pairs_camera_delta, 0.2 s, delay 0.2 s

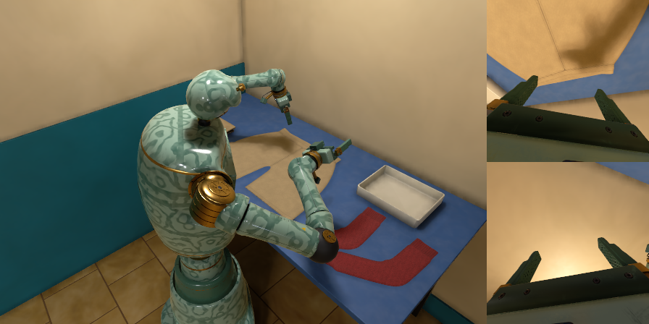R 335 -68 1190, 71 -46 54, -60 0 80, 110. L 207 -223 1559, 32 72 62, -17 -60 79, 110. Base. Camera 1778, -4 -80 -61

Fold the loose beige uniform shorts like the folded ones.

R: position x=-55 y=-25 z=+18 rotation rx=-20.3 ry=+13.5 rz=-48.2 | L: position x=+0 y=+0 z=+0
